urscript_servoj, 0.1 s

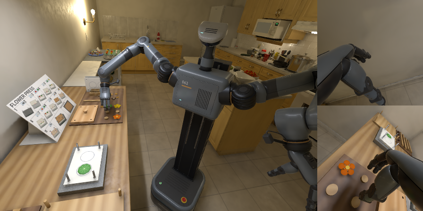R joints 69 133 -107 106 154 -51 -94, 282 -556 954, 1 0 -100, 72 70 0, 61, tips 17 8 124, 27 85 125, 6 85 125, -13 40 67. L joints 61 136 -60 130 -97 72 -99, 379 442 1116, -1 0 -100, -50 -87 1, 96, tips 17 13 122, 29 -106 123, 6 -107 125, -18 -107 121. Torso joints 693. Camera 839 223 1548, -72 -45 -53, -57 82 8
servoj([1.2057, 2.3215, -1.8618, 1.8518, 2.6963, -0.8917, -1.6350]) # right
rq_move(94) # right
set_thumb([0.017, 0.008, 0.124]) # right
set_index([0.027, 0.085, 0.125]) # right
set_middle([0.006, 0.085, 0.125]) # right
set_ring([-0.013, 0.040, 0.067]) # right
servoj([1.0575, 2.3719, -1.0472, 2.2696, -1.6926, 1.2488, -1.7271]) # left
rq_move(0) # left
set_thumb([0.017, 0.013, 0.122]) # left
set_index([0.029, -0.106, 0.123]) # left
set_middle([0.006, -0.107, 0.125]) # left
set_ring([-0.018, -0.107, 0.121]) # left
set_torso([0.693])

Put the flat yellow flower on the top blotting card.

servoj([1.2008, 2.4225, -1.9326, 1.8225, 2.7252, -0.9560, -1.7327]) # right
set_index([0.027, 0.086, 0.125]) # right
set_middle([0.006, 0.086, 0.125]) # right
set_ring([-0.013, 0.040, 0.066]) # right
servoj([1.0574, 2.3713, -1.0468, 2.2699, -1.6932, 1.2494, -1.7261]) # left
